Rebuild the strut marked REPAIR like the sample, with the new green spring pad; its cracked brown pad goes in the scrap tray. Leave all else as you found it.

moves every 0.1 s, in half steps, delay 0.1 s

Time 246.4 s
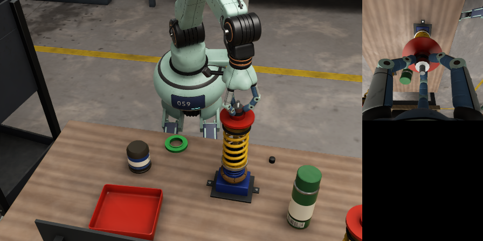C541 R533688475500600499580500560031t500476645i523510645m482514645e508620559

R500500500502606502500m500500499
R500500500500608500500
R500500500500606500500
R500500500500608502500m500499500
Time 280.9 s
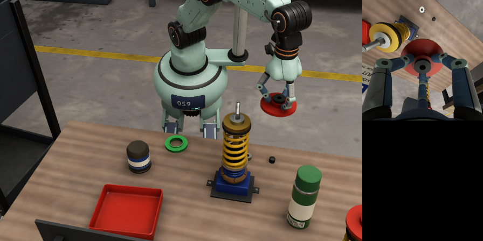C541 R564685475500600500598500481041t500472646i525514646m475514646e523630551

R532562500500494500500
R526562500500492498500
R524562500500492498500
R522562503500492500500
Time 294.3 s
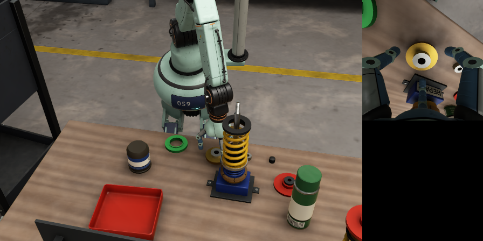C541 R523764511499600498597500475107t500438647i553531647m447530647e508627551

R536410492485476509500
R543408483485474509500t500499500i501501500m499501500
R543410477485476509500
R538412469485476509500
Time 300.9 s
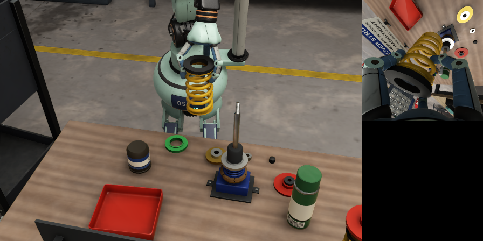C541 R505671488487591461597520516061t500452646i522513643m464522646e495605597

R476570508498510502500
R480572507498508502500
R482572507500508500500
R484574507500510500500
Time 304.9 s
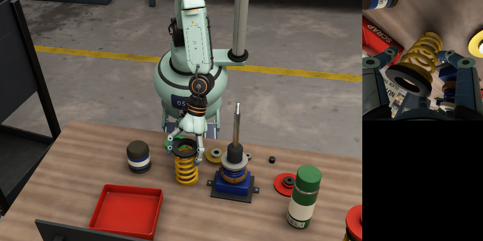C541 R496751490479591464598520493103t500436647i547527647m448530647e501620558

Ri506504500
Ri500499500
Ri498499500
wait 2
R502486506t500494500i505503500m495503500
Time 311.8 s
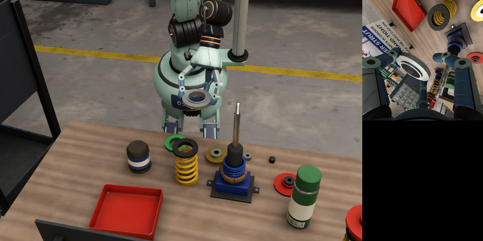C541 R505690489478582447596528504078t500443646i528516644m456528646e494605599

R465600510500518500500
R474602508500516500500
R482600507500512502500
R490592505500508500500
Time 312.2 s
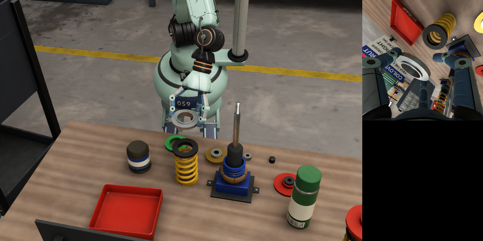C541 R497715492471582451595529492078t500443646i528516644m456528646e498607586

R496582502500506500500
R498558502
R500538500
R500518500
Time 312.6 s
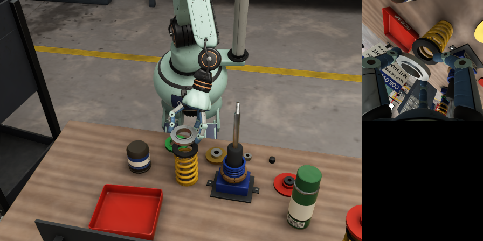C541 R497729492470582452595529489078t500443646i528516644m456528646e500610577

hold
hold
hold
hold
R504506502498500496500
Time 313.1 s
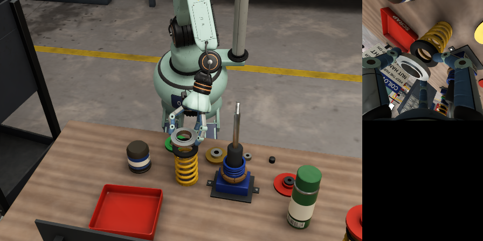C541 R497730492470582452595529489078t500443646i528516644m456528646e500611575

R508514505495500492500
R506522504t501513500m509482498
R502528500498500498500
R498530496
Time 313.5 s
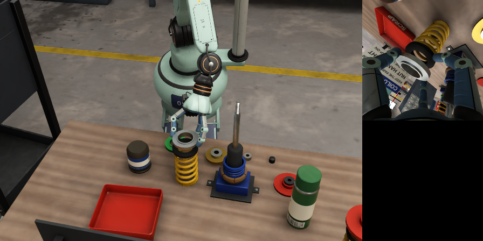C541 R498735492473582450596525488079t500443646i528516644m455528646e501612572

R498524496
R498518498
R498512498t501510500m509488499
Rt500503500m503496500
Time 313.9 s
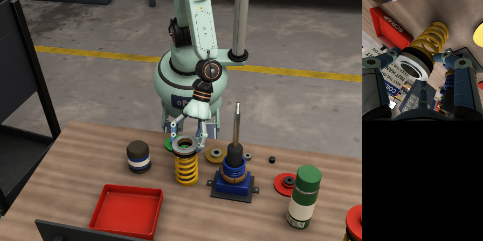C541 R497739492473582450596525488079t500443646i528516644m455527646e502614568

Rt500499500i501501500m499500500
Rt500497500i503502500m497501500
Rt500495500i505503500m496502500
Rt500487500i523513502m488506500
Rt500491500i524513502m490505500
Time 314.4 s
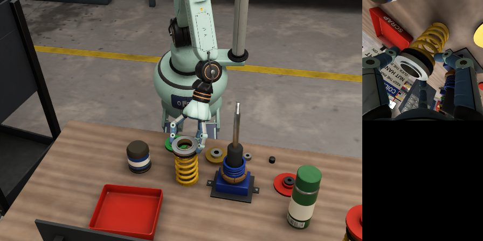C541 R497739492473582449596525488086t500439646i531518644m452529646e502614568

Rt500498500i519511501m495502500
Rt500505500i509505500m500499500
hold
hold
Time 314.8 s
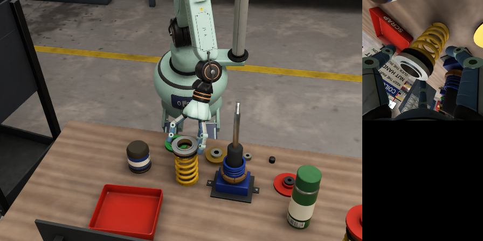C541 R497739492473582449596525488112t500435647i555531647m444532647e502614568

hold
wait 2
R504488506t500498500i503502500m498501500
R509474511
R513458519
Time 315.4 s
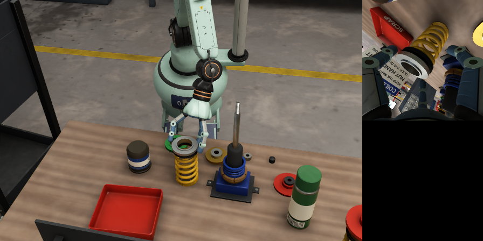C541 R498737492473582449596525488114t500435647i556532647m443533647e501614569

R520446525
R538448526504496500500
R556458524506490500500t500507500i497498500m504498500
R577472517508484499500
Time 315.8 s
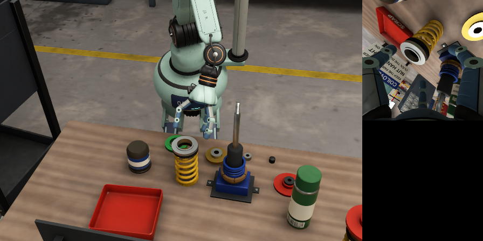C541 R505727498474583450596525491116t500434647i557533647m443533647e500609580

R591488510510480497500i496498500m504498500
R592510500512478497500t500501500i496498500m504498500
R589526488512476497500i496498500m504498500
R574542475512478497500t500501500i497498500m503498500
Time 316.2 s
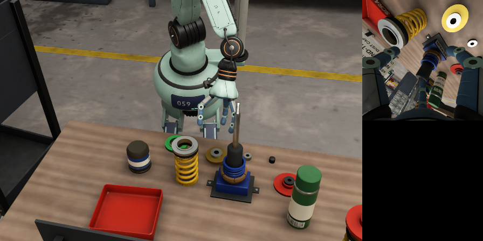C541 R524726499482586453597524507105t500440647i553531647m448531647e502609581

R558552464510480497500t500498500i499500500m501499500
R537560451508484497500t500503500i495497500m506496500
R516562447504488498500t500502500i499499500m501500500
R501554450502494500500t500504500i495497500m505497500
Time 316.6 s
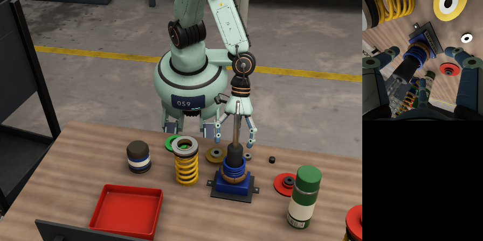C541 R536738491489590457595522522099t500441647i549529647m452528647e510615568

R493544458t500501500i501501500m498501500
R492532468
R495520478t500499500
R497510488m498501500
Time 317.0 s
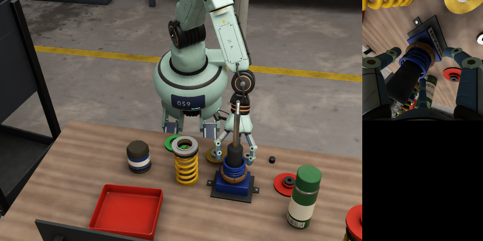C541 R535747482490590458595522524098t500442647i549529647m451528647e514623556

Ri501500500
hold
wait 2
R502498500t500502500i498499500m502499500
R502498498t500506500i493496500m507496500
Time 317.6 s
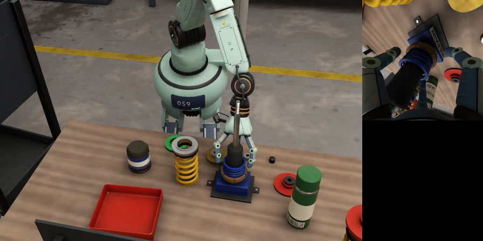C541 R535747481490590458595522524099t500442647i550529647m450529647e514624556

R502498498t500511500i491495500m509495500
Rt500510500i490494500m510494500
Rt500507500i490494500m510494500
Rt500498500i490494500m499500500
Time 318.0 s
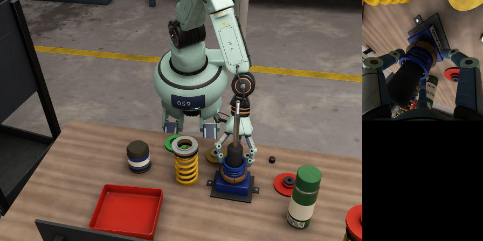C541 R535747481490590458595522524082t500451647i542524647m457525647e514624556

Rt500503499i498499499m503497499
Rt500508499i496498499m508494499
Rt500512499i493496498m513491498
hold
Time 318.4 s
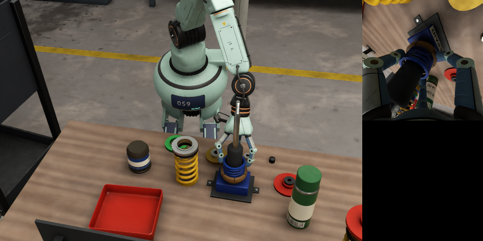C541 R535747481490590458595522524074t500452646i534520646m459525647e514624556

Rt500513498i491495498m514488497
Rm514487497
hold
Rm513486497
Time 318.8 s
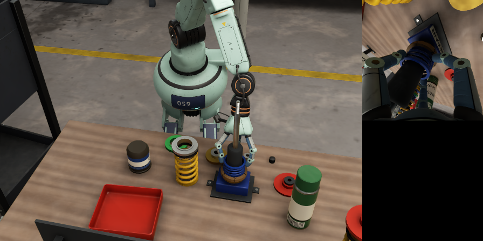C541 R535747481490590458595522524066t500454646i526515644m461526646e514624556

R500500500
R500492496
R498482494
R498464496m511485497
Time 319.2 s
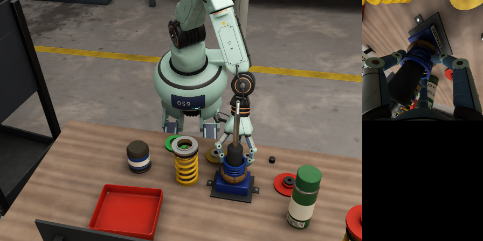C541 R535746480490590458595522524064t500454646i524514644m462526646e514623556

R500446498
R502422500
R500404500498500500500m510483497
R500394500
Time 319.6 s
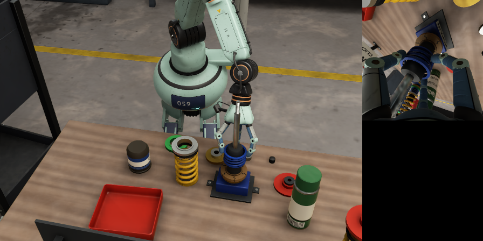C541 R535732480490590457595522524064t500454646i524514644m462526647e511619562

R500394500
R500394498
R500392498
R500392500
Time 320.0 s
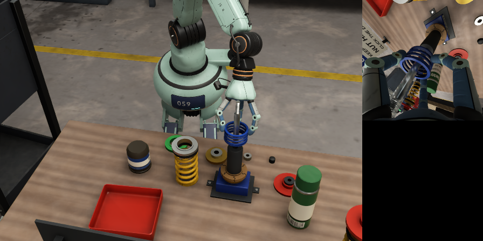C541 R534705480490590457595522523064t500454646i524514644m461525647e504611576

R502394500
R502394500
R500398498
R500414498
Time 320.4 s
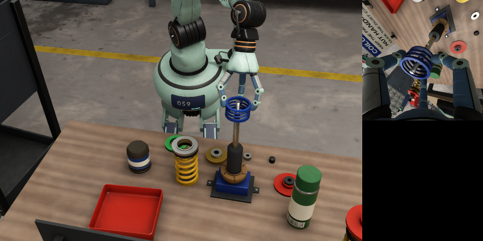C541 R535684480490590457595522524064t500454646i524514644m461525647e502609581

R498434500498500500500m509483497
R492454503
R480468505
R457482511500502500500
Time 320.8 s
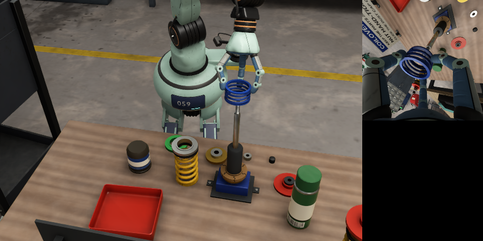C541 R532670481490589456595522523064t500454646i524514644m461524647e500608585

R433496518500506500500
R420520525500512500500
R416546526500516500500
R423566523500518502500
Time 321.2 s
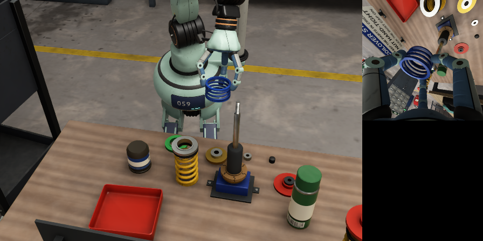C541 R518673485487589457596522517064t500454646i524514644m460524647e497606592

R431576521500520502500
R441584518500522502500
R449590517500522500500
R459596513500518500500
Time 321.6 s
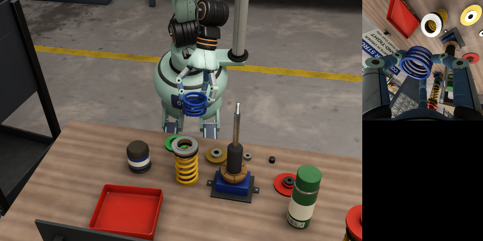C541 R503691489480589459597522502064t500454646i524514644m460524647e496606594

R467598510500516502500
R476590508500510502500
R486578507500506500500
R494556504
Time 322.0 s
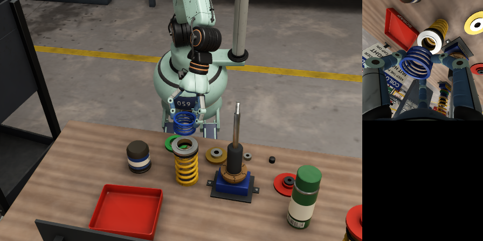C541 R497712491476589462597523493064t500454646i524514644m460524647e497607587

R498536502
R500518500
hold
hold
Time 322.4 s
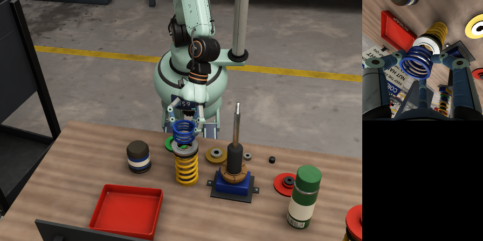C541 R496719491476589462597522492064t500454646i524514644m460524647e498609582

hold
hold
R500502498502500498500
R500504496506500494500
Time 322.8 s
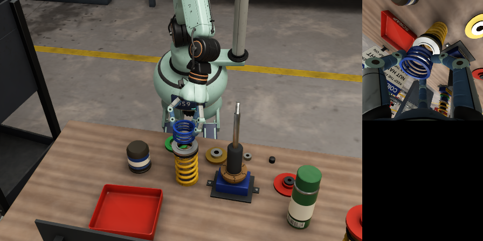C541 R496719491477590462597522492064t500454646i524514644m460524647e498609581

R498506496507500491500
R498508496507500491500
R500518498
R500528500
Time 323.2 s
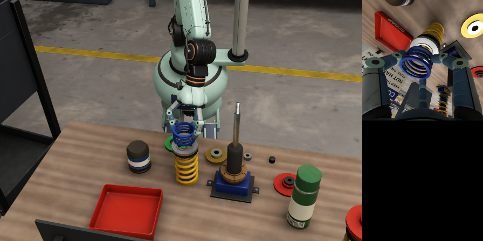C541 R496721490482593467598517493064t500454646i524514644m460524647e498609579

R500526500
R500520500
R500516502
R500512500t500509499m509491498
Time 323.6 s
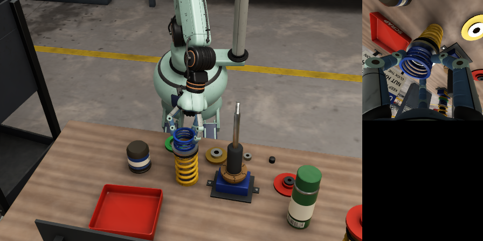C541 R496727490482593467598517493064t500454646i524514644m460524647e498611576

Rt500503500m503496500
Rt500499500i501501500m499501500
Rt500497500i503502500m497501500
Rt500495500i505503500m496502500
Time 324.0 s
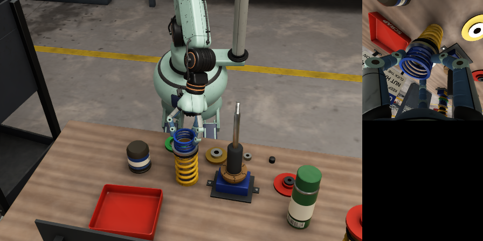C541 R496728490482593467598517493068t500452647i525515644m458525647e498611575

Rt500487500i521512502m489505500
Rt500491500i520511502m492504500
Rt500497500i517509502m497501500
hold
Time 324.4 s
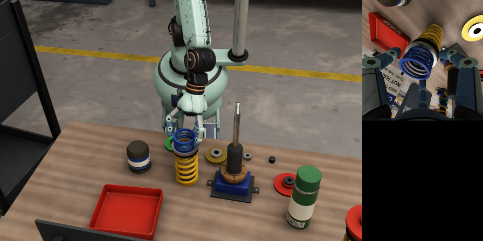C541 R496728490482593467598517493094t500442647i542525646m450529647e498611575

Ri504502500
hold
Ri501501500
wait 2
R504486506t500498500i502501500m498501500
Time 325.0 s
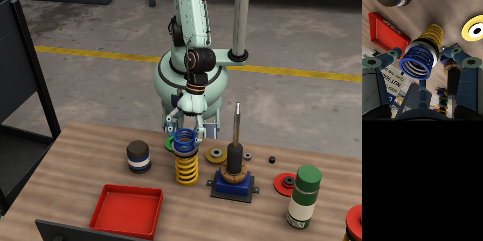C541 R496728490482593467598517493096t500444647i548528647m451528647e498611575

R509472511t500494500i506503500m495503500
R511464517t500489500i510506500m490506500
R515464519
R532472524500498500500t500494500
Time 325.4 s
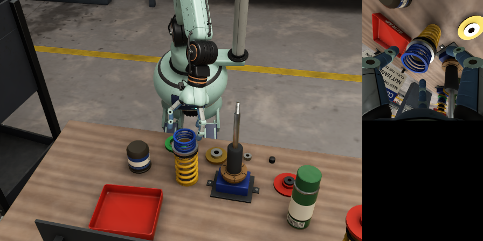C541 R499721494482592467598517493115t500435647i557532647m443533647e498609582

R550484529498496500500
R572502531496492502500
R584520530494488504500
R588534522490484505500
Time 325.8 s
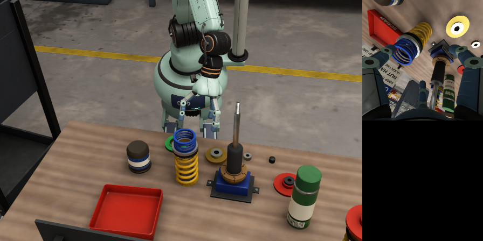C541 R513721500482591463598519498119t500433647i558533647m442534647e499608585

R587548514488480505500
R580560503490478505500
R571570489490480505500
R552576472488482505500
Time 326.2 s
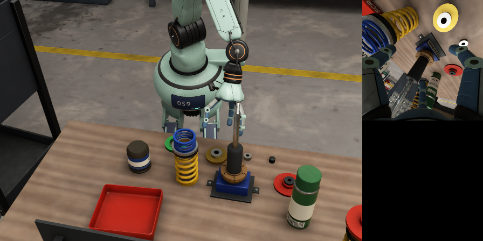C541 R531733501484587453596524511119t500432647i558534647m442534647e507612574

R537580459488482505500
R521580449492486503500
R504574444494490500500
R492560446
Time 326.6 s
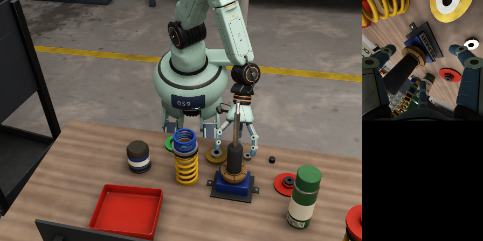C541 R537749492487584447594528519119t500432647i558534647m442534647e516620561

R489546455498498500500
R490532465
R492522474
R495512486
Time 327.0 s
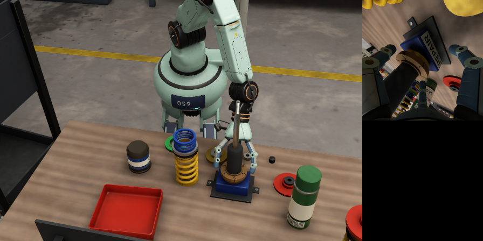C541 R535759482487583446594528521119t500432647i558534647m442534647e519630550

hold
hold
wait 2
R502500498t500504500i496498500m504498500
R504498498t500510500i491495500m509495500
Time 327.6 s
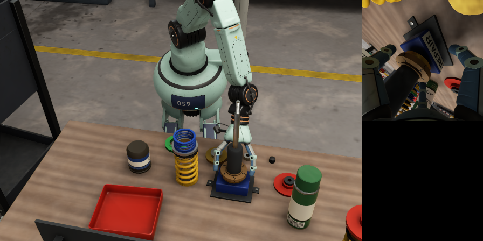C541 R535759482487583445594528521118t500433647i558533647m442534647e519630549

Rt500513500i490494500m510494500
Rt500509500i490494500m510494500
Rt500495500i490494500m510494500
Rt500495500i498499500m502498500
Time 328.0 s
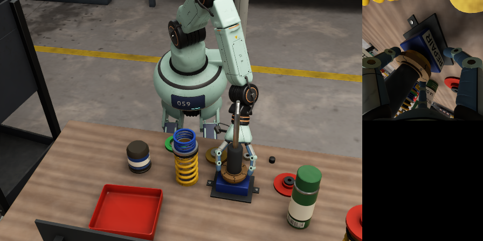C541 R535759481487583445594528521097t500442647i547527647m450529647e519630549

Rt500501500i496498500m506496500
Rt500508500i492496499m511493499
Rt500509500i491495499m512493499
Rt500514500i487493498m517489498
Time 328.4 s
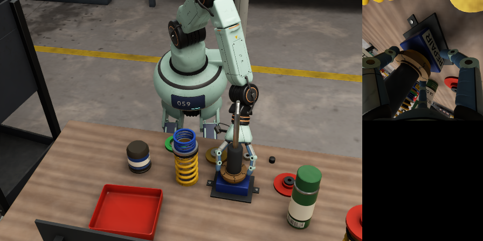C541 R535759481487583445594528521091t500440647i540523646m453528646e519630549

Rt500515499i490494498m517488498
Rm517488498
Ri497498500
Rt500513500m516486498
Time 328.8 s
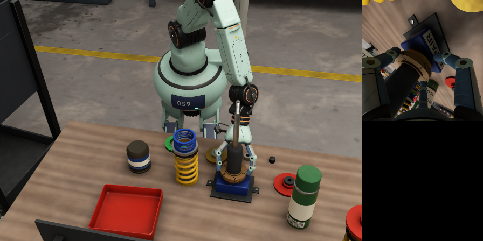C541 R535759481487583445594528520081t500442646i529517644m455529646e519630549

hold
R500494500
R500482496
R500464496
R500448500m513483498
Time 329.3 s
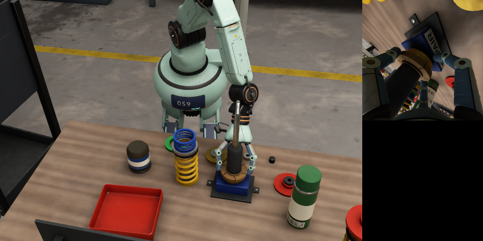C541 R535757481487583445594528521080t500442646i529517645m457531646e519629550

R500440500
R500436500t500513500m511482498
R500432500
R500434500
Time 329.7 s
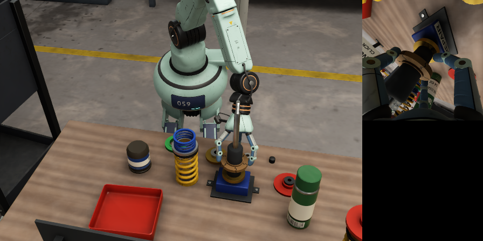C541 R535744481487583445594528521079t500442646i529517645m458531646e515622558

R500434500
R500430500m511481498
R500420500
R500408500
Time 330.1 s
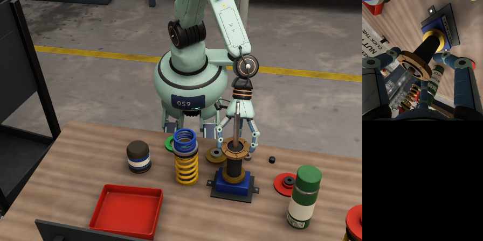C541 R535727481487583445594528521080t500442646i529517645m457530646e509614570

R500400500498500502500
R500394500
R500392500m510481498
R500394498
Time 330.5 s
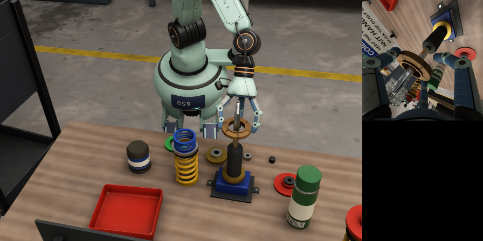C541 R535704481487582444594529520080t500442646i529517645m457530646e503609581

R500398498
R500404498
R494420496
R485442493500502500500
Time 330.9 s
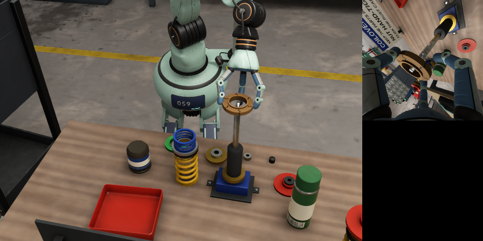C541 R535684481487582444594529520080t500442647i529517645m456529647e500607586

R467466486502502498500
R447488480502502498500
R426512471504504498500
R418532467506506498500
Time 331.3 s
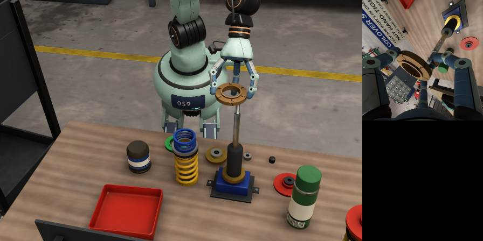C541 R526676477487583446594527519080t500442647i529517645m456529647e498607588

R414546466510508495500
R412552466512510495500
R414556466514510495500
R418558467514512493500
